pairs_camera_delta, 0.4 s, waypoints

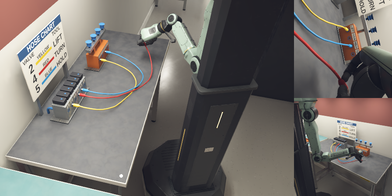R -19 -339 1652, -29 28 92, -93 15 -34, 2, tips 22 40 129, 24 68 131, 8 54 75, -13 51 68. Base. Camera 976, 5 -72 -69

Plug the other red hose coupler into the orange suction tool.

position x=-57 y=+9 z=-16 rotation rx=-1.4 ry=-17.7 rz=-14.5 grip=-1 thumb thumb_x=+4 thumb_y=+23 thumb_z=-14 index index_x=+5 index_y=-22 index_z=-16 middle middle_x=+0 middle_y=+0 middle_z=+1 | base forward=+0 left=+0 turn_left=+0.0
